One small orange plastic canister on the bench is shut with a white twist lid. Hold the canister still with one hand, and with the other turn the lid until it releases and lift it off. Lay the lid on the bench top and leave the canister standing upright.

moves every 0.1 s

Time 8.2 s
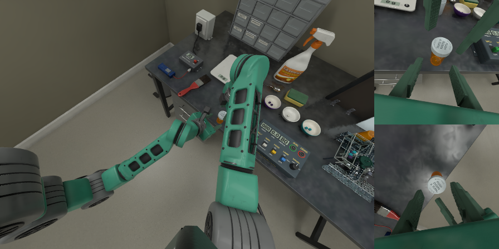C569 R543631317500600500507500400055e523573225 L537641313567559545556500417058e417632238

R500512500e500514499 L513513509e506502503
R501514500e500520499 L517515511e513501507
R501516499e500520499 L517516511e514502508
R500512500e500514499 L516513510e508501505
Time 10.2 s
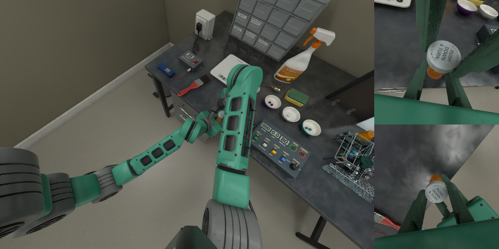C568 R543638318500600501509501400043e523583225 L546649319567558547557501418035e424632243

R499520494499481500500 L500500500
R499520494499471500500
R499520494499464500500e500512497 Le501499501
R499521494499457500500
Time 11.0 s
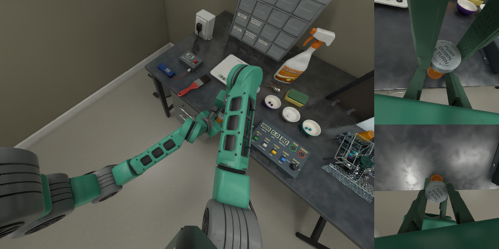C568 R543639318500600500591500458043e523583225 L547649320567558546556500417035e424632243

R499501499499450501500e501499500
R499500499500450501500e501502501
R500499499500452501500
R500499499500461500500
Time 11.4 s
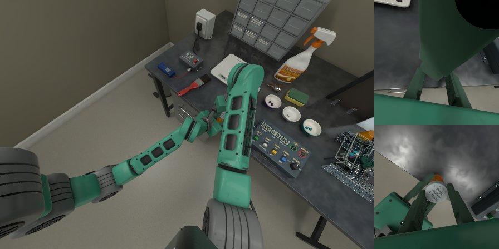C569 R543638317500600500597500523043e524582225 L547648320567558546556500417035e425631243

R500496499500472500500
R500490500500485500500
R500485500e500498502 Le500499500
R500487501
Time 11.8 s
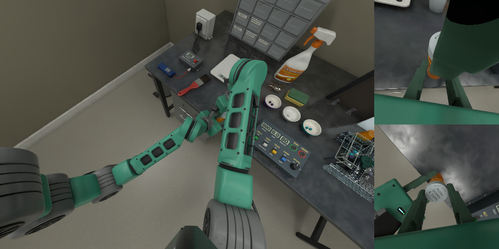C568 R543633317500600500591500541043e524580225 L547648320567558545556500417035e425631243

hold
hold
hold
hold
R507498498 L500500500500500500517
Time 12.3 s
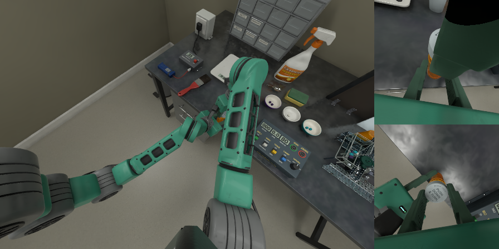C569 R543633317500600500591500541043e524580226 L547648320567558545556500417035e425631243

R515496497
R525498495
R531504493
R534514493
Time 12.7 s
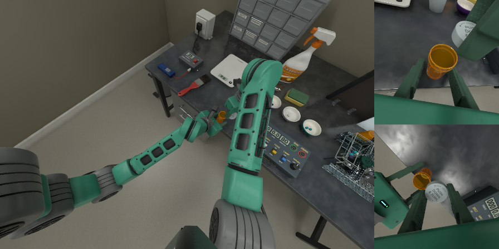C568 R554633315500600500591500541043e527580225 L547648320567558545556500417052e425631243

R533524493
R526533495
R517538496
R509535498
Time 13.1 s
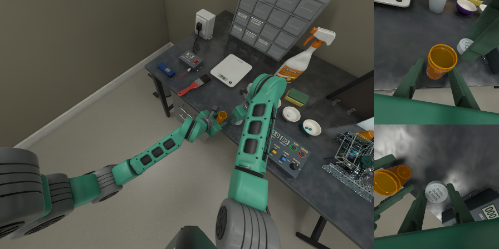C569 R563646313499600499591501541043e532584224 L547648320567558545556500417052e425631243

R504527499
R502517500
R501510500500500500511
R500504500
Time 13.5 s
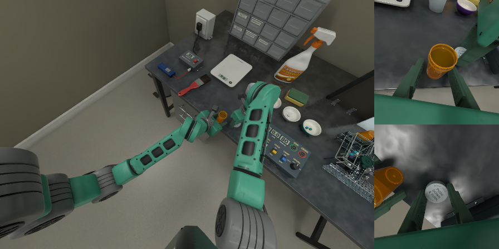C569 R564653313499600500591501541043e532587224 L547648320567558545556500417052e425631243

hold
hold
hold
hold
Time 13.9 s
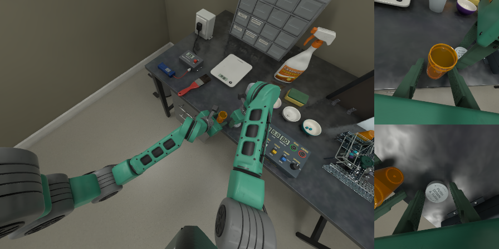C569 R564653313499600500591501541054e532587224 L547648320567558545556500417052e425631243

hold
hold
R500494500 L494495496
R500483500500500500516 L487489491500500500518
R500465501 L475479484
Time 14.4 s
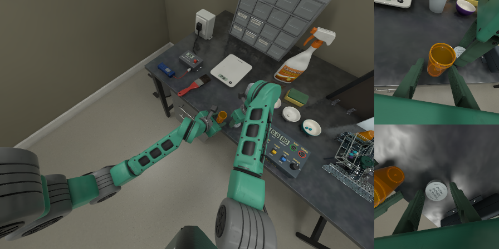C568 R564650313500600500591500541054e532586224 L544646318567558545556500417052e422631242

R500452498 L466471478
R505443489 L461465474
R510445479 L462467474
R513454474 L468472478
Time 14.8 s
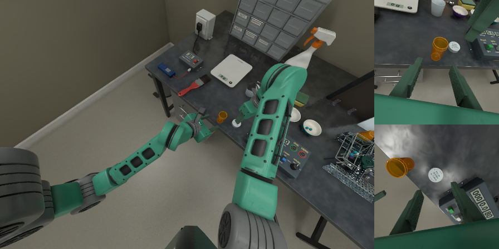C568 R566629309500600500591500541064e533580221 L530634308567558546556500417061e410628234

R510468477e502495487 L478480484
R506484485 L489489492
hold
R501499499
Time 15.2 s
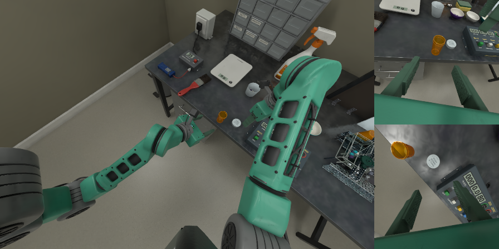C569 R568620303500600500591500541070e533578218 L524628304567558545556500417070e405626232

L500500501
hold
hold
hold
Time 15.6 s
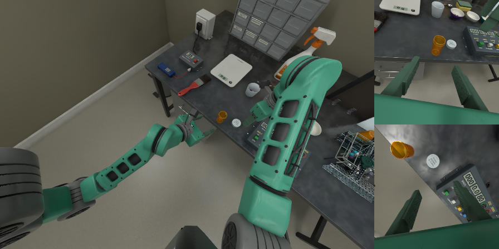C569 R569620303500600500591500541070e533578218 L524628304567558545556500417070e405626232

R500501500
hold
hold
hold
hold
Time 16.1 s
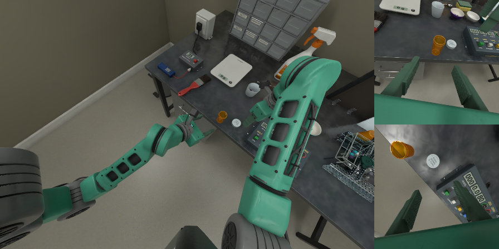C569 R569621303500600500591500541070e533578218 L524628304567558545556500417070e405626232

hold
hold
hold
hold
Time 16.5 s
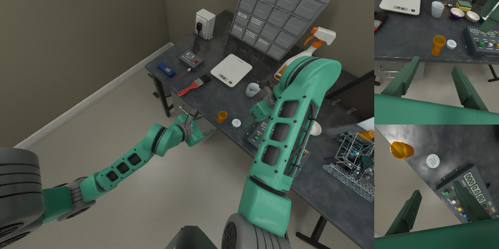C569 R569621303500600500591500541070e533578218 L524628304567558545556500417070e405626232

hold
hold
hold
hold
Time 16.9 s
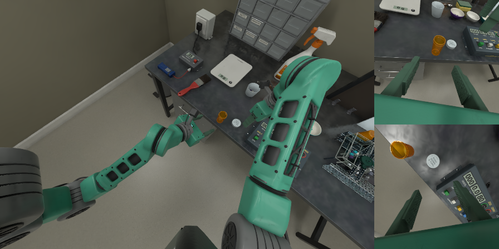C569 R569621303500600500591500541070e533578218 L524628304567558545556500417070e405626232

done
